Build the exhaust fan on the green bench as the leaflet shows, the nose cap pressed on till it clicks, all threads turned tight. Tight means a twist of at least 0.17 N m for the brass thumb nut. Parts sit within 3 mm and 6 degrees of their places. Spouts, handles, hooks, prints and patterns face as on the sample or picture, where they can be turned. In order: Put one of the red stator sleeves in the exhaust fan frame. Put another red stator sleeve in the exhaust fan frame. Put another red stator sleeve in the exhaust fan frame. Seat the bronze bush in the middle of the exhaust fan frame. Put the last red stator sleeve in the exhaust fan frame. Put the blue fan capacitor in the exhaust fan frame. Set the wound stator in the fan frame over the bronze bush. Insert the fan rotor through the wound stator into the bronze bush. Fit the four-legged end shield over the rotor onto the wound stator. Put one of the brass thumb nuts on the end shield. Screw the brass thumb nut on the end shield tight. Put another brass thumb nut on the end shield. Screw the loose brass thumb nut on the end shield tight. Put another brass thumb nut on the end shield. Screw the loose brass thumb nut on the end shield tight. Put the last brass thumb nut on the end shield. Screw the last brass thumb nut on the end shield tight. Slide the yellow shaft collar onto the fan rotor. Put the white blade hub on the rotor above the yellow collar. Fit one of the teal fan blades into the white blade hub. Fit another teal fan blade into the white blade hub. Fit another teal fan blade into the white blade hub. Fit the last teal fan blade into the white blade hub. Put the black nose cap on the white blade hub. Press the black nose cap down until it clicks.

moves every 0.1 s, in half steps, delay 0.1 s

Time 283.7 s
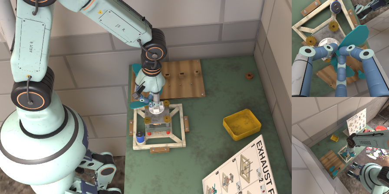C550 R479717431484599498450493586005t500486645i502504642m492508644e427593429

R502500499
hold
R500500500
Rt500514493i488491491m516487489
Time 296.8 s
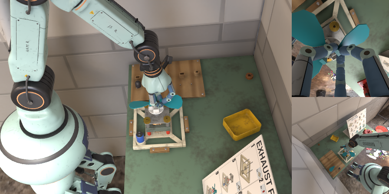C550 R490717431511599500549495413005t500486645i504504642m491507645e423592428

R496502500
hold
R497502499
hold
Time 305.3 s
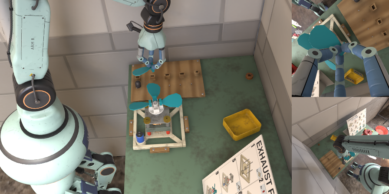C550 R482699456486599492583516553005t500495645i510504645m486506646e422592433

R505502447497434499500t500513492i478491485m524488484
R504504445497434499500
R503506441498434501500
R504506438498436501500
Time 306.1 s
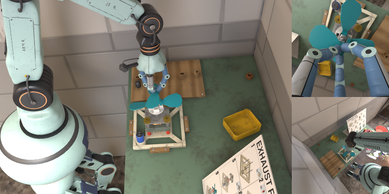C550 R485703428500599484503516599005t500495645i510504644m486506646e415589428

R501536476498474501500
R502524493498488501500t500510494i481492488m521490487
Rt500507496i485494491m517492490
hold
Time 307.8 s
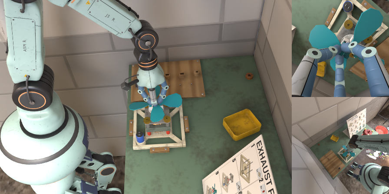C550 R484711425504598482493518598005t500495645i510504645m486506646e418590429

R500508500
hold
R500500500t500509495i482494489m520491487
hold
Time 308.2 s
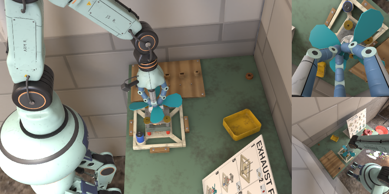C550 R484712425504598482493518598005t500494645i510504644m486506646e419590429

Rm520491488
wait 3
R500502500t500507496i484495491m518492490
R500504500
R500506500499500498500t500508496i483494490m519492489
R500510500t500510495i481493488m521490487
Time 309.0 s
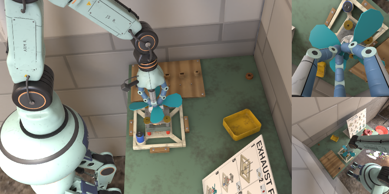C550 R484712425505598482493518598005t500494645i510504644m486505646e419590429

R500512500500502500500t500512494i479492487m523489485
R500514500500504500500t500513493i478491486m524489484
R500514500500504500500
R501514502500504500500t500512493
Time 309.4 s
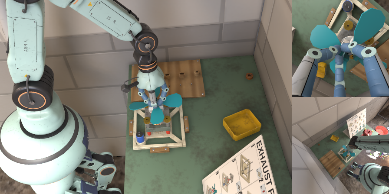C550 R484714425505598482495519598005t500495645i510503644m486505645e420591429

R501516502500504500500
R498516501498504501500
R498514501499506503500
R498516501
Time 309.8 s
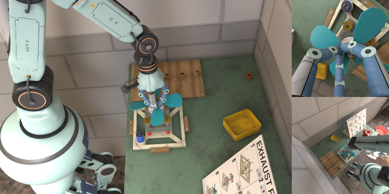C550 R484716425504598481499519598005t500494645i510502644m486505645e422591429

R500518500500504500500
R498522501500506500500t500516490i480492487m523490486
R499518503
R499512503
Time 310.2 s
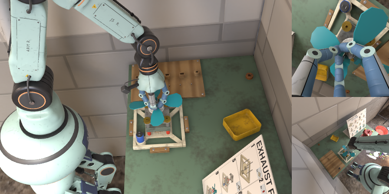C550 R484717425504598481502519598003t500496644i510500643m486505645e423592429

R499506503
R499502503
R499500503
hold
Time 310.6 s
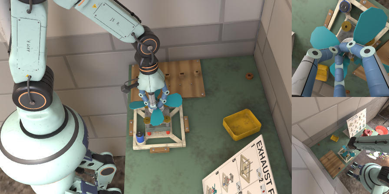C550 R484716426503598481502519598004t500495644i510500644m486504645e422592429

hold
Rt500508496i489497494m512495494
R501498502t500500499i499500500m501500500
R501492502t500498500i502501500m498501500
R498488501t500496500i503502500m497502500
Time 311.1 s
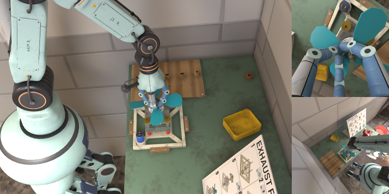C550 R484716426503598481502519598007t500493645i512501645m484505646e422591429

R498484501t500489500i506505500m494504500
R500482500t500488501i507508501m494506500
Ri504506502m498504501
R500496500i501504502m502501501
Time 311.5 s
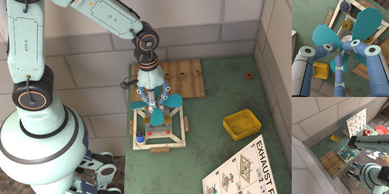C550 R484712426503598481502519598024t500482646i517507645m479510646e420591429

Rt500498501
Ri500501501
R498498501t500495501i504503500m498502500
R496480506i504503500
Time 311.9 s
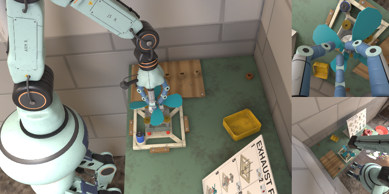C550 R484712426503598481502519598025t500480647i518509647m482510647e419591429

R493462520t500496500
R481462550504500500500
R470472583507500502500m499501500
R465484597507502502500
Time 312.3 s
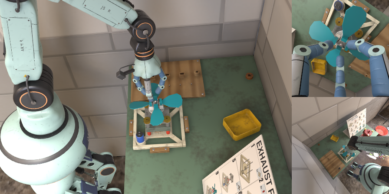C550 R480705437503599483502517599032t500476647i521512647m479512647e412589429

R463492603509502501500
R463502603511502502500
R462516601511502502500
R467542592511500502500
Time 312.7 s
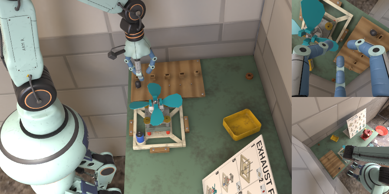C550 R472705458502599489503511599033t500476647i521512647m479512647e411589431

R471564584512500504500
R474582572512502504500
R477592563511502502500
R481594555509500501500
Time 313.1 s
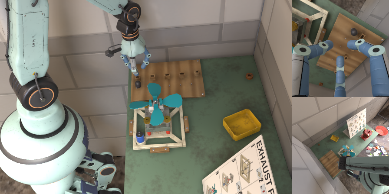C550 R466721475501600496504504600033t500476647i521512647m479512647e422593440

R482592548509500501500
R488576530
R496556512
R499532503
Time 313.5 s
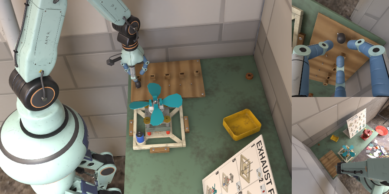C550 R464738482500600499504501600033t500476647i521512647m479512647e432600450

hold
hold
hold
R501518502
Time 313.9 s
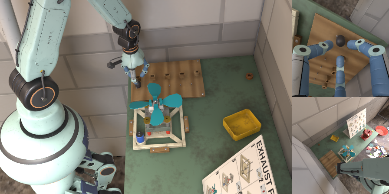C550 R464739482500600500504500600033t500476647i521512647m479512647e433600451

R501536504
R501540504
R501534502
R500520500502500499500
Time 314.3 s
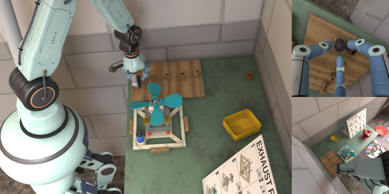C550 R464747482500600500504500600033t500476647i521512647m479512647e438605455

hold
hold
hold
Rt500505500i496498500m505497500
hold
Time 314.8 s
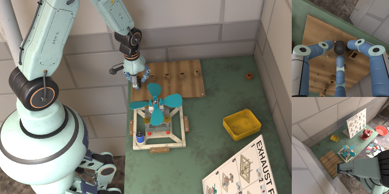C550 R464747482500600500504499600033t500476647i521512647m479512647e439605456

Rt500505500i496498500
Rt500505500i496498500m505497500
Rt500505500i496498500m505497500
Rt500501500i496498500m501499500
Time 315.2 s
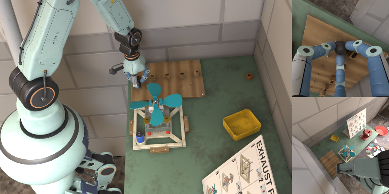C550 R464747482500600500504499600022t500482647i517510647m484509647e439605456

Rt500504498i495497498m505497497
Rt500509495i488493493m512493492
Rt500514493i484491490m518490489
Rt500511495i487493493m514492493
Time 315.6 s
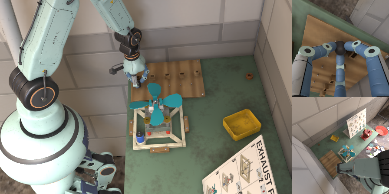C550 R464747482500600500504500600019t500483646i515508646m485509646e439605456

hold
hold
R501478497
R502450493
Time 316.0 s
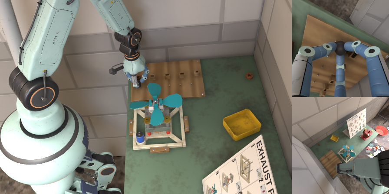C550 R464746482500600500504500600019t500483646i515509646m485509647e437604455

R507426480
R513410467
R516404457t500511495i487493493m515491492
R519404450t500513494i485492491m517490490
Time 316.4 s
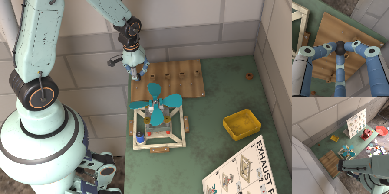C550 R466727476501600501504499600019t500483646i515509646m485509647e425594442

R523410442t500514493i483491490m518489489
R526414434498500501500t500515493i482490490m519489489
R529424426
R533436420
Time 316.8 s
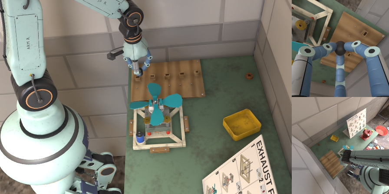C550 R472708462500600501504499600018t500483646i515508646m485509646e413589431

R538454410
R541476402
R542494398
R539508408
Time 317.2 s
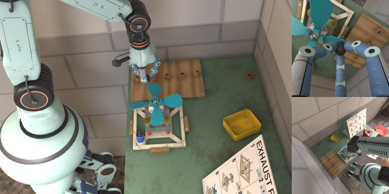C550 R480702441500600502504498600018t500483646i515509646m485509646e410588428

R529522431496500500500
R518530459
R508524482
Rt500512494i485492491m516490491
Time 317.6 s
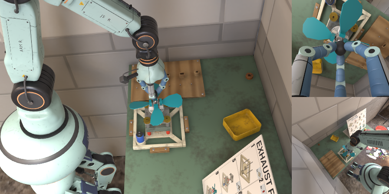C550 R484706431500600500504500600018t500483646i515509646m485509646e416589428

Rt500510496i488493494m513491493
R500500500
Ri488493493
R500504500
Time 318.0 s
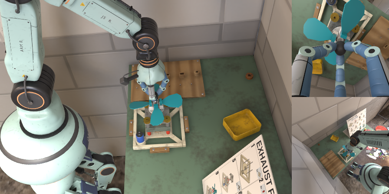C550 R484707431500600500504500600019t500483647i515508646m485508646e416590428

R500508500
R500508500
R500508500
R500510500
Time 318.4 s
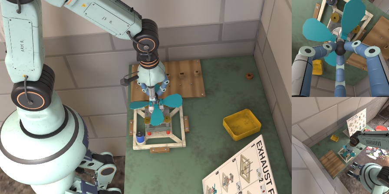C550 R484708431500600500504500600019t500483647i515508646m485508646e417590428

R500510500
R500510500
R500510500
R500510500
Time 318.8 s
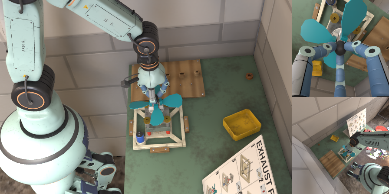C550 R484711431500600500504500600019t500483647i515508646m485508646e418590428

R500510500
R500500500t500512494i487493493m514491492
Rt500513493i485492492m516490491
hold
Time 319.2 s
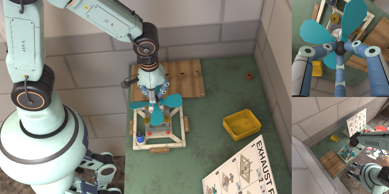C550 R484711431500600500504500600018t500483646i515508646m485508646e419590428

hold
hold
hold
R500498500t500512494i486493493m515491492
R500490500t500511495i488494494m513492493
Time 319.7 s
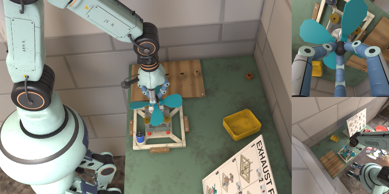C550 R484711431500600500504500600018t500483646i515508646m485508646e419590428

R500484500
R500488500
hold
hold
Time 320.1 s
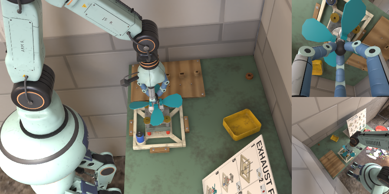C550 R484708431500600500504500600019t500483646i515509646m485509646e417590428

hold
R500502500
R501506502
R501510502
R500512500
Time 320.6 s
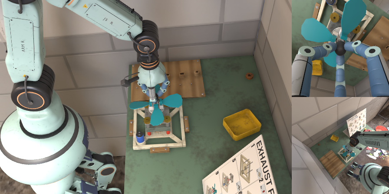C550 R484710431500600500504500600019t500483646i515509646m485509646e418590428

R500512500
R500510500
R500510500
R500512500
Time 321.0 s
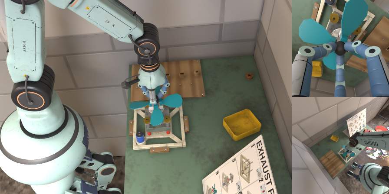C550 R484712431500600500504500600019t500483646i515509646m485509646e420591428

R500508500
R500504500
R500500500t500513494i485492492m516490491
hold
hold
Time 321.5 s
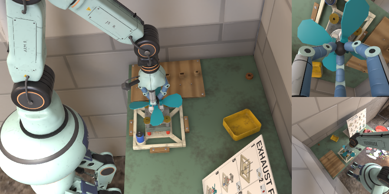C550 R484713431500600500504500600018t500483646i515509646m485509646e420591428

hold
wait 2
R500496500t500507497i492495496m509494496
R500492500t500501500i499500500m501499500
R500492500t500498500i502501500m498501500
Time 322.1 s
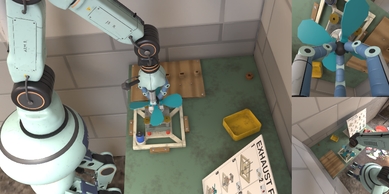C550 R484712431500600500504500600019t500483646i515509646m485509647e420591428

R498496501503500501500t500497500i502501500
Rm499501499
R500500500500500500500
Rm499501500
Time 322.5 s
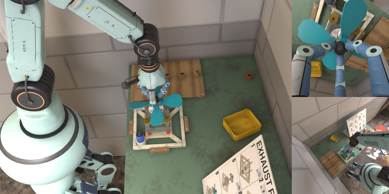C550 R484711431500600501504499600024t500480647i517510646m483510646e419590428

Ri501501500
Rt500505500i497498500m503498500
hold
Rt500505500m504498500
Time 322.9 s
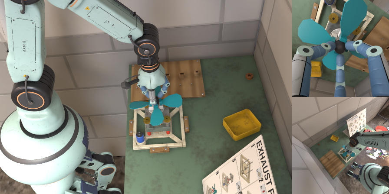C550 R484711431500600501504499600020t500483647i516509646m484509646e419590428

Rt500505500i496498500m504498500
Rt500499500m499500500
Rt500499500i499500501m499500500
Rt500510495i490494494m512492493
Rt500520490i479488486m523487486
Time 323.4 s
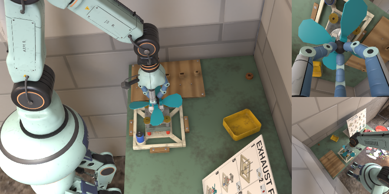C550 R484711431500600501504499600016t500484647i513507647m485508646e419590428

Rt500519490i479488485m523487485
Rm521488486
R500502500t500516491m521487486
R500506500
R500510500t500517490i479488485m522486485
R500516500t500519489i476487483m525485483
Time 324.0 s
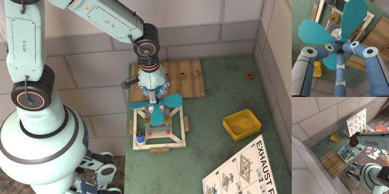C550 R484712431500600501504499600012t500487646i512507645m487508646e420591428

R500520500t500522487i474485480m528483479
R500524500t500523486i473484479m529483478
R500528500
R498522501
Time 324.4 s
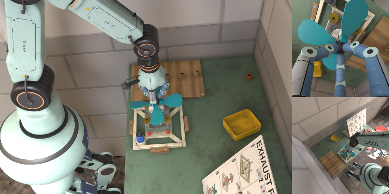C550 R484712431501600501504499600012t500488645i512507645m487508645e420591428

R498514501
R500508500
R500502500
hold
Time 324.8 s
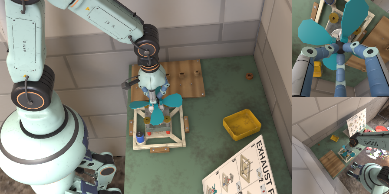C550 R484712431500600501504499600012t500488645i512507645m487508646e420591428

R500502500
Rt500520488i475486481m526484481
Rt500522486i473484478m529483478
hold
R500502500500506500500
R500502500500510500500
hold
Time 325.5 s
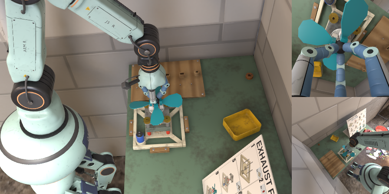C550 R484712431500600501507499600012t500488645i512507645m487508646e420591428

hold
hold
R500502500500506500500
R500502500500510500500
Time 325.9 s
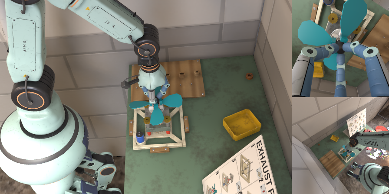C550 R484712431500600501509499600012t500488645i512507645m487509646e420591428

hold
hold
R500500500t500517490i478488485m522486485
R500498500t500506497i492496496m508495496
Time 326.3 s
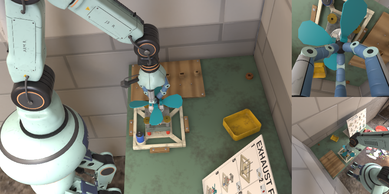C550 R484712431500600501512499599012t500488645i512507645m487509646e420591428

Rt500499500i501500500m499501500
R500496500t500497500i503502500m497502500
Rt500495500i504502500m496502500
Rt500493500i505503500m495502500
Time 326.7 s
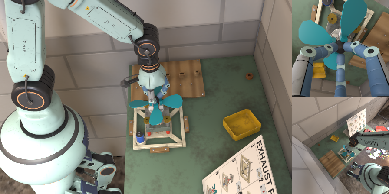C550 R484711431500600501512499599017t500485645i514508646m485510646e419590428

Rt500494501i504503501m496501501
Ri503502501
R500498500t500493501i506504501m494503501
R498482501t500482500i516509500m484509500
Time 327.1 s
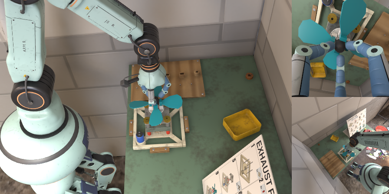C550 R484711431500600501512499599027t500479646i518511646m481511647e419590428

R497464499t500477500i520512500m480511500
R491444499
R486428497
R477424496
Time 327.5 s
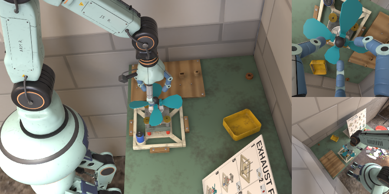C550 R483702431500600501512499599070t500456646i537521647m463521647e410588427

R471430496
R473444498
R480462499
R491482499
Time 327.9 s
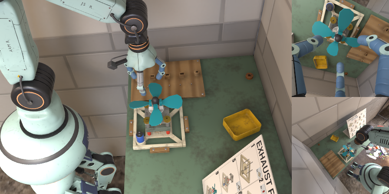C550 R478688430501600501512499599074t500455646i539523646m461522647e398587427

R498494501
hold
hold
hold
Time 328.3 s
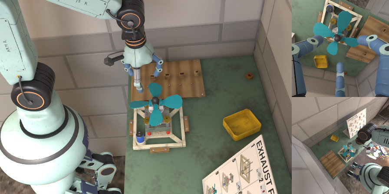C550 R477686430500600501512499599075t500455646i539523646m461522647e398587426

hold
hold
hold
hold
